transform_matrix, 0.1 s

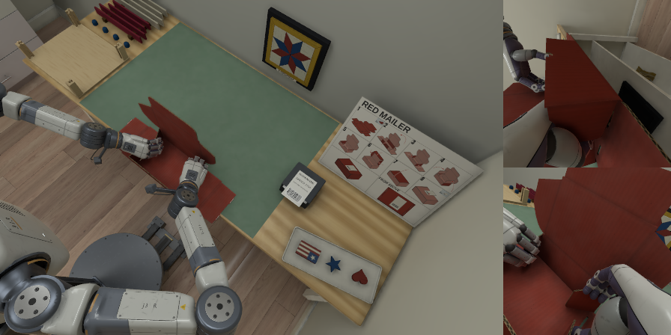R 517 -143 868, 14 29 -95, 90 36 24, 50, tips 15 14 124, 21 79 125, 4 79 125, -12 79 122, -27 82 109. L 534 52 818, 74 -3 -67, 3 100 -1, 0, tips 18 -51 117, 19 -62 125, 4 -59 124, -13 -56 122, -28 -58 110. Base. Camera 313 -511 1837, 34 20 -92, 60 -80 5
right matrix: -0.415 0.899 0.137 0.517 0.884 0.363 0.294 -0.143 0.214 0.243 -0.946 0.868; gripper: 0.050; thumb: 0.015 0.014 0.124; index: 0.021 0.079 0.125; middle: 0.004 0.079 0.125; ring: -0.012 0.079 0.122; little: -0.027 0.082 0.109
left matrix: -0.672 0.028 0.740 0.534 0.010 1.000 -0.028 0.052 -0.740 -0.012 -0.672 0.818; gripper: 0.000; thumb: 0.018 -0.051 0.117; index: 0.019 -0.062 0.125; middle: 0.004 -0.059 0.124; ring: -0.013 -0.056 0.122; little: -0.028 -0.058 0.110
base: 0.000 0.000 0.000

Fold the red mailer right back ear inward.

right matrix: -0.477 0.876 0.069 0.506 0.876 0.469 0.111 -0.160 0.065 0.113 -0.991 0.895; middle: 0.004 0.080 0.125; ring: -0.012 0.080 0.122; little: -0.028 0.082 0.109
left matrix: -0.676 0.020 0.737 0.537 0.017 1.000 -0.012 0.059 -0.737 0.004 -0.676 0.805; thumb: 0.019 -0.064 0.110; index: 0.020 -0.043 0.118; middle: 0.005 -0.052 0.121; ring: -0.012 -0.056 0.122; little: -0.028 -0.059 0.110
